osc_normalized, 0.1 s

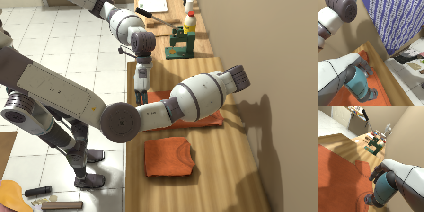R 776 -53 90, -1 -1 -100, 0 100 -1, 49, tips 21 23 154, 30 93 155, 6 93 155. L 455 -53 91, 1 -1 -100, 0 100 -1, 50, tips 21 -23 153, 30 -93 155, 6 -93 154. Base. Camera 486 -731 922, 4 60 -80, 100 -7 0

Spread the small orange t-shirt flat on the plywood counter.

[-0.005, 0.069, -0.009, 0.000, 0.000, 0.000, 0.18, 0.000, 0.000, 0.000, 0.000, 0.000, 0.000, 0.000, 0.000, 0.000, 0.000, 0.067, -0.008, 0.000, 0.000, 0.000, 0.16, 0.000, 0.000, 0.000, 0.000, 0.000, 0.000, 0.000, 0.000, 0.000, 0.000, 0.000, 0.000]
